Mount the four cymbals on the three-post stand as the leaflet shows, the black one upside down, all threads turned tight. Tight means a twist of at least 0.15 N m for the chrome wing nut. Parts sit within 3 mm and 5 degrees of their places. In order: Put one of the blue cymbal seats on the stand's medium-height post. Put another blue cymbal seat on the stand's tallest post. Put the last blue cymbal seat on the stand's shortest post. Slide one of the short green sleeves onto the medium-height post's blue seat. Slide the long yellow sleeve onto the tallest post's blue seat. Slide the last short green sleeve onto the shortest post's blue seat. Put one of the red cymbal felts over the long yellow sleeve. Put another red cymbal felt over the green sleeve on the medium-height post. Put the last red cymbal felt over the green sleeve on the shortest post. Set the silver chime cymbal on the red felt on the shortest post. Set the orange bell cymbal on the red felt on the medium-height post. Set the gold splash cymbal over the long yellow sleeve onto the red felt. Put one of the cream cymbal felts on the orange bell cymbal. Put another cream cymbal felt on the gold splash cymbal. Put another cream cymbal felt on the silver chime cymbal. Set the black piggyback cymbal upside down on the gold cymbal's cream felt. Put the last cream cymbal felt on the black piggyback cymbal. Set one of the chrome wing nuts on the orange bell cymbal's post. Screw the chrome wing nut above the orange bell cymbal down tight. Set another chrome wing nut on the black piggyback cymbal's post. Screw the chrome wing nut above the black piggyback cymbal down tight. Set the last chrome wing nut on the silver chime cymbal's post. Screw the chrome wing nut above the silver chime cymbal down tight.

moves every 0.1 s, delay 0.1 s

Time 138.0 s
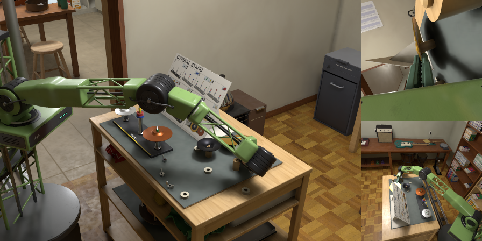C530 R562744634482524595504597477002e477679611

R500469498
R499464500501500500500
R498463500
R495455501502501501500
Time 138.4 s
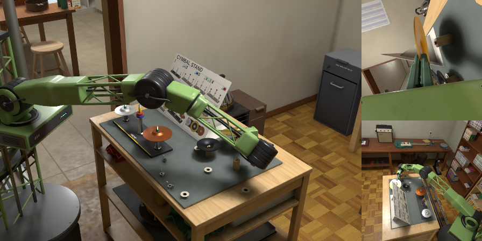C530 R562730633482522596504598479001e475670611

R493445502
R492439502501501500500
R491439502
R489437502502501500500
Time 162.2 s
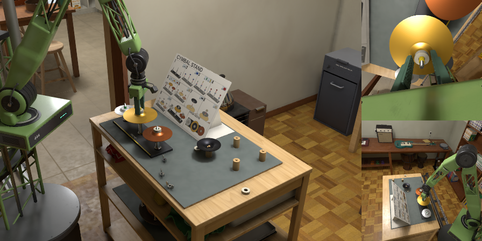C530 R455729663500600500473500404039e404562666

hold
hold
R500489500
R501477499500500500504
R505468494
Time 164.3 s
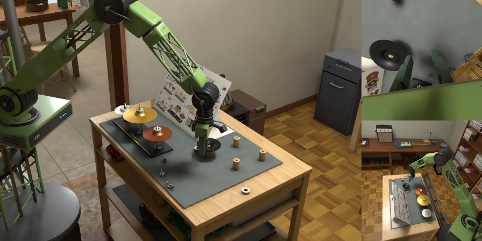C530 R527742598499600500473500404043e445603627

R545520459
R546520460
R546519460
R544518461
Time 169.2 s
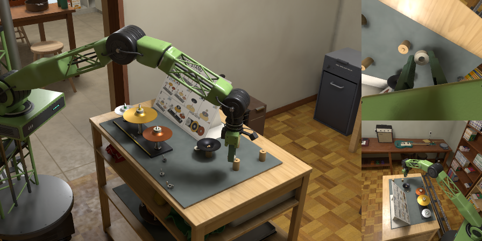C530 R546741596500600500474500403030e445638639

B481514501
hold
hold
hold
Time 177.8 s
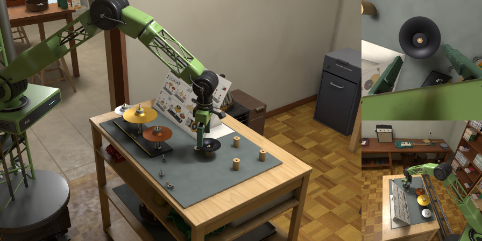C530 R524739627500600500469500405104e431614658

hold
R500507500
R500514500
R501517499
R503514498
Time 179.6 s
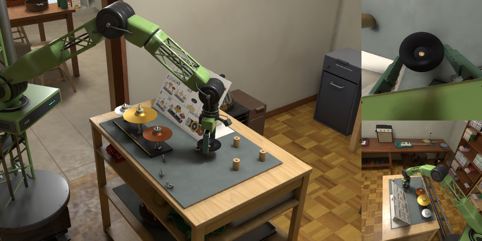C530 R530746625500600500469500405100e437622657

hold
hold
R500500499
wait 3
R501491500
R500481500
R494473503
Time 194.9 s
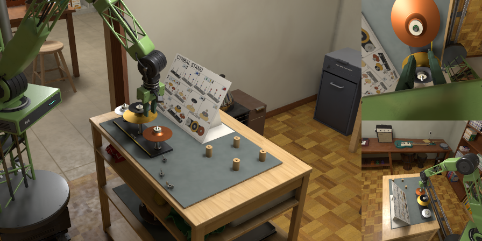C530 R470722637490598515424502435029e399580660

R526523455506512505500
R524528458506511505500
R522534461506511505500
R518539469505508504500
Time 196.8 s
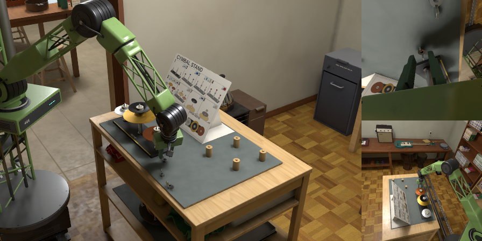C530 R483756616488594532406500465029e421613634

R497512509
R498507506
R499503502
hold
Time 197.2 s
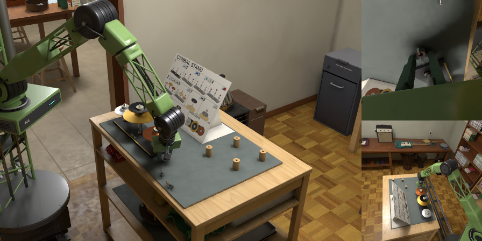C530 R481761619488594532406500466029e422614635

R500500500500500500481
hold
hold
hold
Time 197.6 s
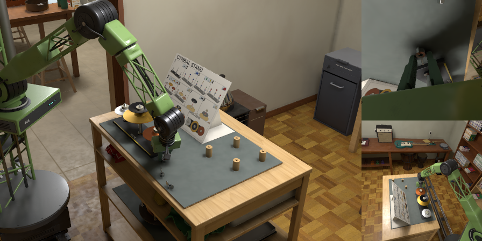C530 R481761619488594532406500466015e422614635

R500500500500500500497
hold
R500500500500500500503
hold
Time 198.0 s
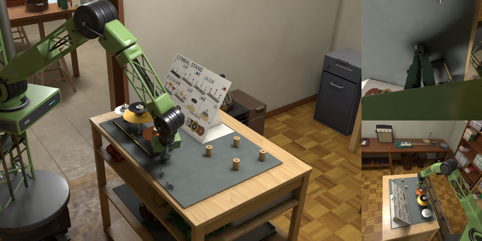C530 R481761619488594532406500466007e422614635

hold
hold
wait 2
R499498494
R497497487
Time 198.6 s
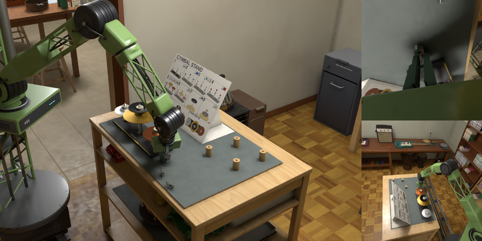C530 R481761619488594532406500466010e422614635

R496498480
R496500476
R496502481
R497503489500500500519
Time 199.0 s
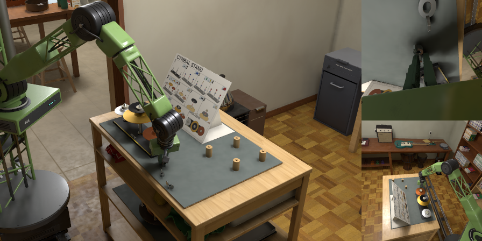C530 R480760610488594532406500466010e420616629

R499502495
hold
hold
hold
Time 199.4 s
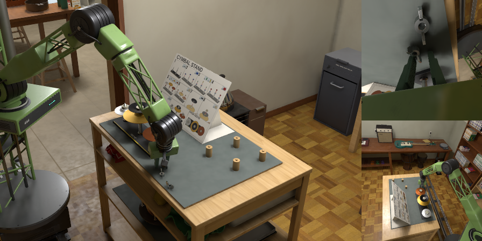C530 R479761608488594532406500466029e420616628

hold
R500493500
R500485500499500499500
R501482497494503498500
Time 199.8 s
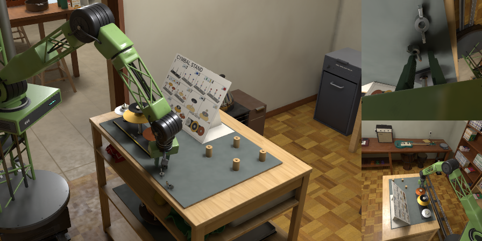C530 R479757608489594532406500466029e418614629

R503486494488507497500
R504491492483509496500
R503495491481509495500
R502497493484508496500
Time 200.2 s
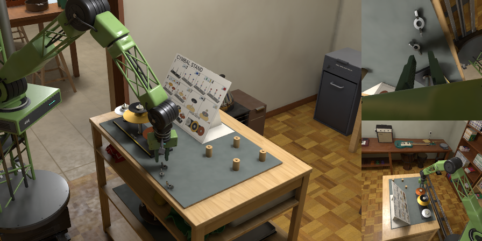C530 R481753604497599510403500478029e415605636

R502498496489505497500
R501499497
R500499499498501500500
R500500499
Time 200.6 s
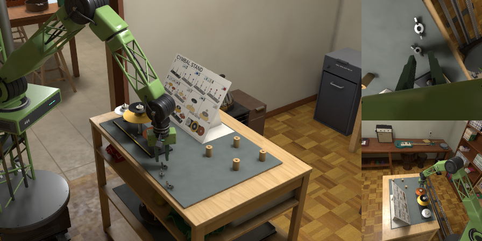C530 R481752603500600500402500482029e414602639

hold
hold
hold
hold
R501500500500493500500
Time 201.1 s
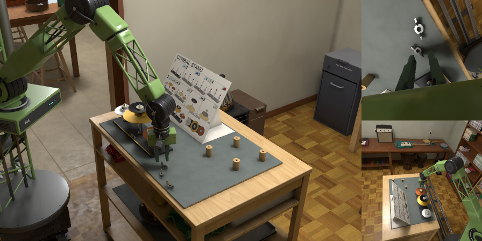C530 R481753603500600500402500483029e414602640

R503500499500485500500
R505501498500477500500
R506503498500472500500
R505511498500480500500
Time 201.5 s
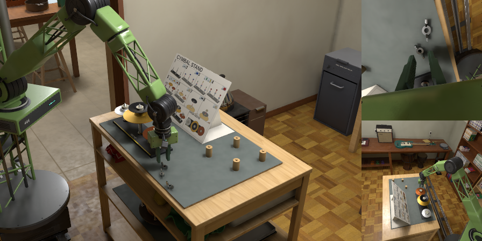C530 R483753602500600500412500452029e415604639

R503518499500491500500
R501520500
R500516500
R500510499
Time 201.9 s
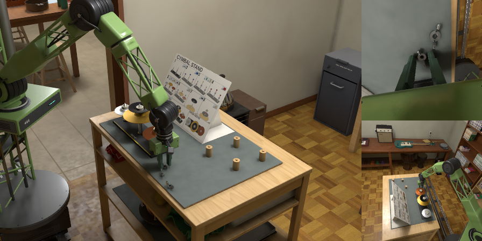C530 R484761602500600500417500445029e419609637

R500504500500500500481
R500501500
hold
hold
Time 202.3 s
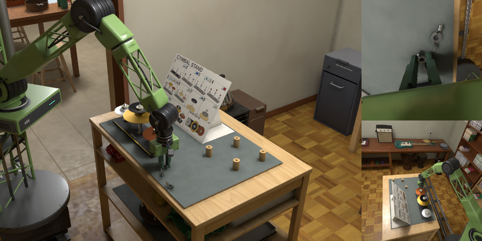C530 R484762602500600500417500445018e419609637

hold
hold
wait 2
R500491501
R500480502500498500500
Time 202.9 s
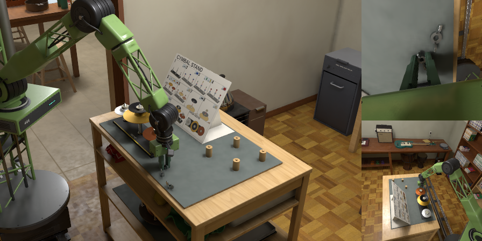C530 R484761602500600500417500445017e418608638

R498467506500489500500
R497460511500479500500
R495455517500471500500
R495456521500466500500
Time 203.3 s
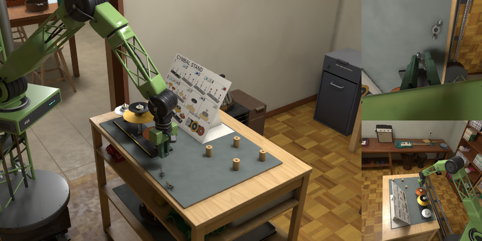C530 R482744607500600500436500423017e411597644

R494464521500464500500
R495474519501464500500
R495482519501464501500
R495485520500463501500
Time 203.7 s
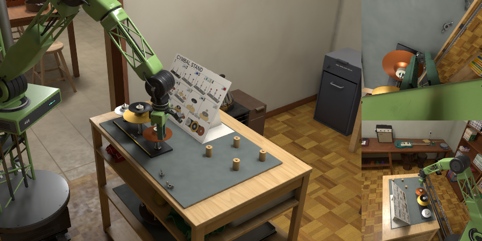C530 R480731616500600500486500401017e405588652

R495486520500463500500
R495487519500464500500
R495491520500464500500
R495494520500464500500
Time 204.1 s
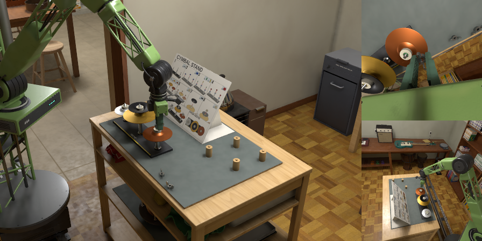C530 R478726625500600500542500409017e401582658

R495498518500466500500
R495503517500469500500
R497504513500477500500
R498503508500486500500
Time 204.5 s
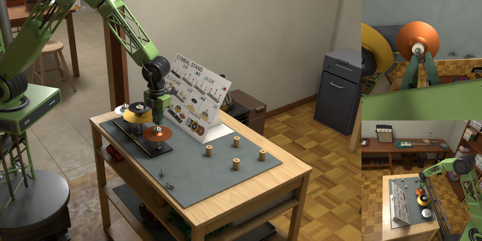C530 R476726632500600500577500437017e400580662

R499502504501493500500
hold
R500500500500499500500
hold
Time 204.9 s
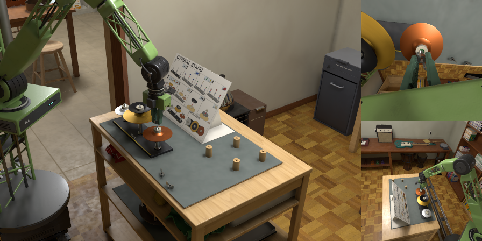C530 R475727633500600501582500442017e400580662

hold
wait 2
R500505500
R499509500
R500510500
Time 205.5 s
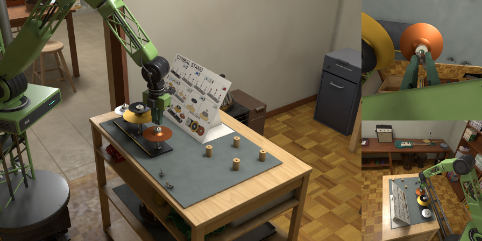C530 R475728633500600500582500442017e401581662

R500508500
R500508500
R500507500500503500500
R500504500500517500500
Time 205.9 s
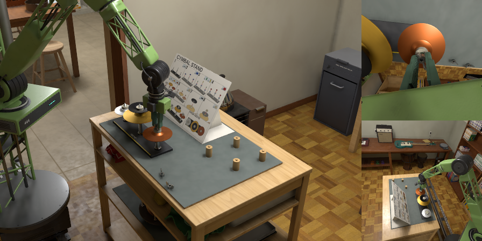C530 R475732633500600500581500442017e403583661

R500501500500533500500
R500500500500539500500
R500500500500540500500
R500500500500541500500
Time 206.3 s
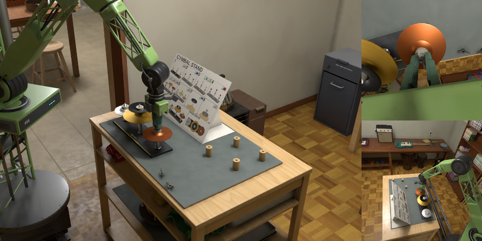C530 R475732633500600500545500411017e403583661

R500500500500541500500
R500500500500540500500
R500500500500540500500
R500500500500540500500
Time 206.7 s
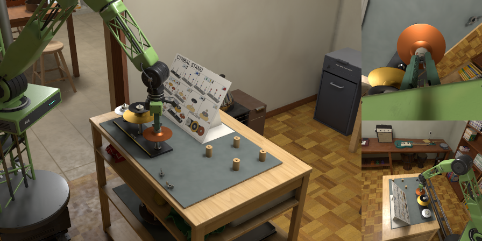C530 R475732633500600500484500401017e403583661

R500500500500540500500
R500500500500535500500
R500500500500520500500
hold
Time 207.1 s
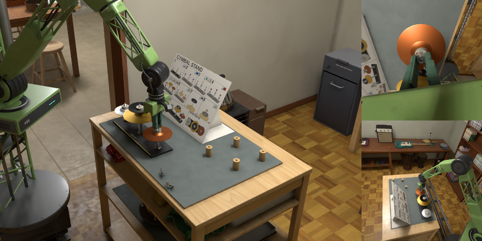C530 R475732633500600500438500422017e403583661

hold
R500500500500500500522
hold
hold
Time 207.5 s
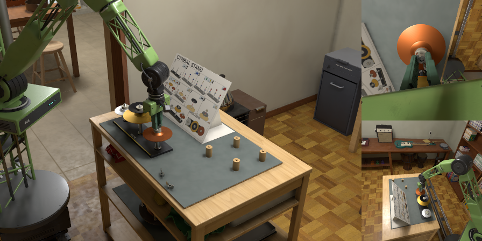C530 R475732633500600500434500425026e403583661

hold
hold
R498495498
R497488495
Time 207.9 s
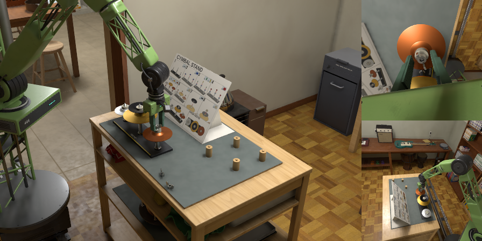C530 R475732633500600500434500425039e403583661

R501489491500497500500
R509496488500494500500
R509501484500492500500
R501500481500491500500
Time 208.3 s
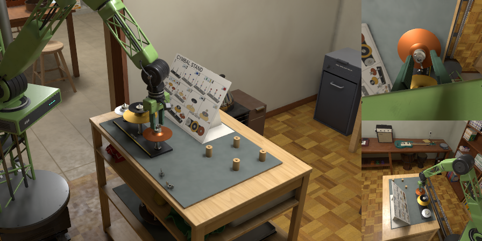C530 R477729628500600500438500421039e402583659

R492499483500491500500
R486500488500491500500
R484500495500491500500
R485500503500491500500
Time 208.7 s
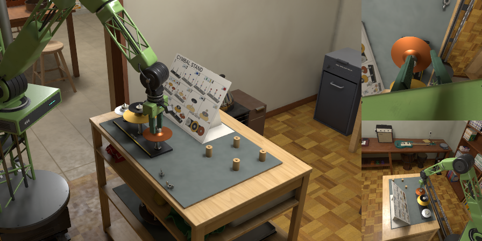C530 R473729622500600500450500413039e399582656

R486500509500491500500
R487500511500492500500
R493500515500492501500
R501500518500491501500
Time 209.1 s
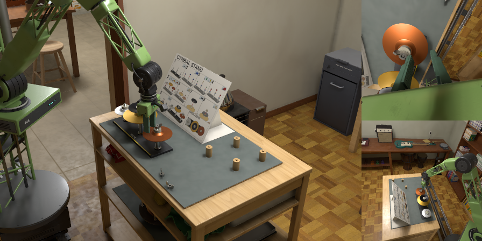C530 R467729626501600500462501408039e397579658

R511501516500491500500
R517500510500491500500
R520500503500491500500
R520500498500491500500
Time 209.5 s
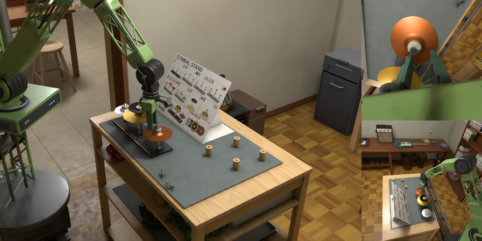C530 R471729631500600500473500404039e399580661

R519500493500492500500
R518501489500492500500
R511501484500491499500
R503500481500491499500
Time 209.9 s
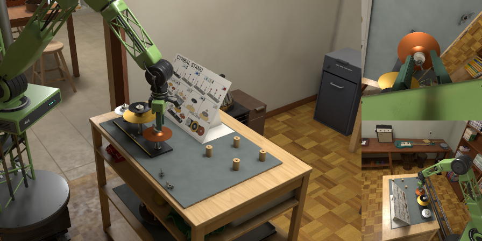C530 R480729628500600500488500401039e404585659

R494500483500492500500
R487501490500492500500
R483500495500491500500
R483499498500491500500
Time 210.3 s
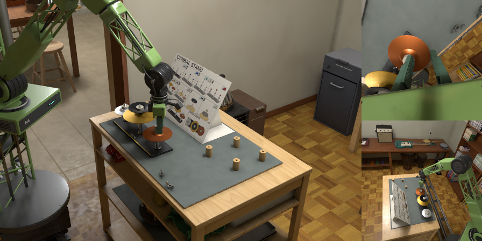C530 R477729622500600500501500400039e402584655

R485500504500491500500
R488500511500491500500
R493501517500491500500
R500500519500492500500
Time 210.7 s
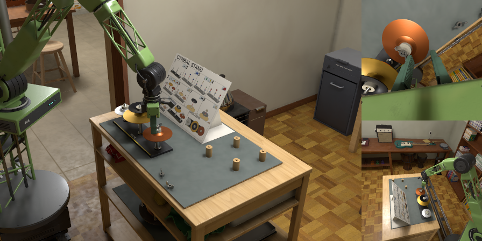C530 R471729625500600500515500401039e399581658

R508500517500492501500
R516500511500491500500
R520501507500491500500
R521500506500491500500
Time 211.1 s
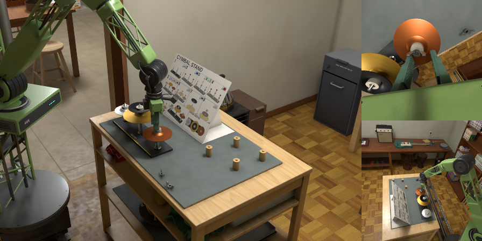C530 R475729631500600500528500404039e402582661

R520500499500491500500
R516500490500492500500
R510501484500492500500
R504501482500492499500
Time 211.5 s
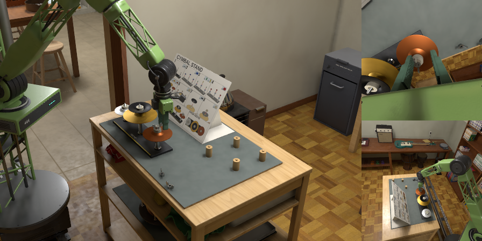C530 R483729629499600500541500409040e406586659

R495500484500491499500
R489499489500491500500
R486500493500491500500
R484501494500491500500
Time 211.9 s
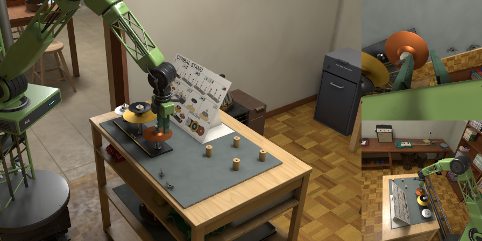C530 R481729624500600500553500415039e404585656

R483500501500492500500
R486500511500492500500
R493500518500491500500
R501500520500491500500
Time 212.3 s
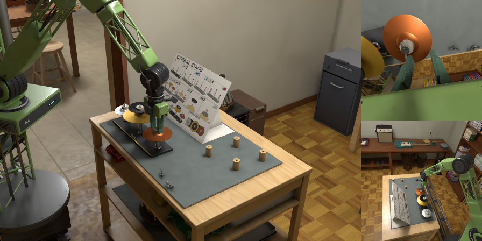C530 R474729625500600500564500423039e401582658

R507500519500491501500
R512500516500491500500
R516500512500492500500
R519500508500492500500
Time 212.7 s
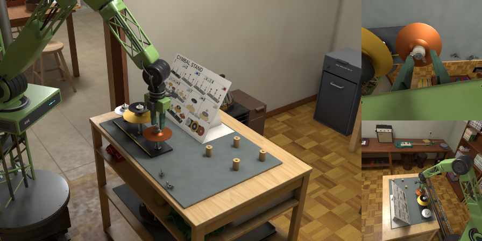C530 R478729633500600500574500432039e404583662

R520501501500491500500
R518500493500491500500
R511500486500492500500
R502501483500492499500
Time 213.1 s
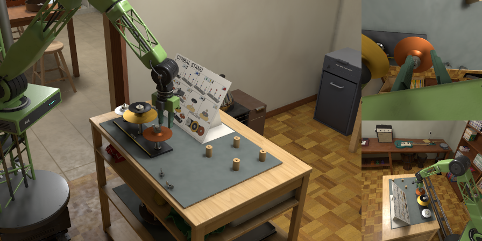C530 R486729632500600500582500443039e408587661

R495500483500491499500
R492499485500491500500
R489500489500491500500
R484500495500491500500
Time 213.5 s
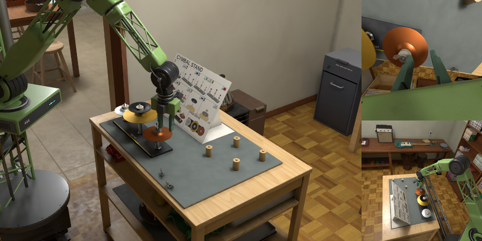C530 R483730625500600500589500454039e406586657

R483500504500492500500
R483500511500492500500
R490500516500491500500
R499499519500491500495
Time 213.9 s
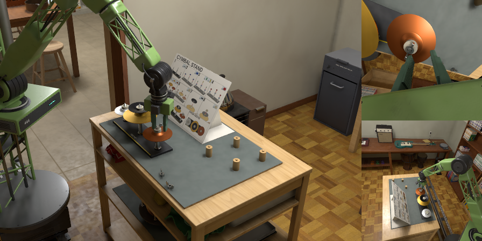C530 R476730628500600500594500466039e402583659

R501501515500489501500
R498501507500485501489
R497501502500480500500
R497501501500476500500
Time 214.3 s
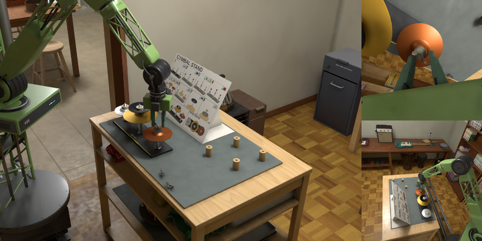C530 R476730633500600500599500487027e402582662

R498501501500482500500
R499501500500492500500
hold
hold
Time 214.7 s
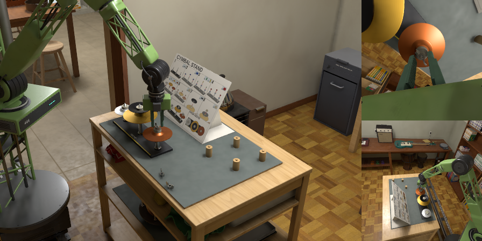C530 R475730633500600500600500508027e402582662

R500505500
R500509500
R500508500
R500504500
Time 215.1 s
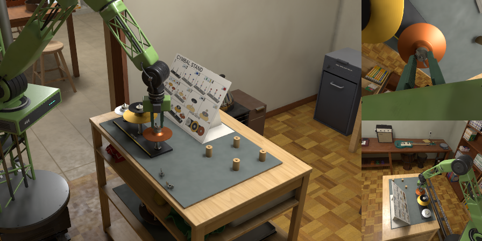C530 R475733633500600500600500508027e404583661

hold
hold
R500500500500500500483
hold
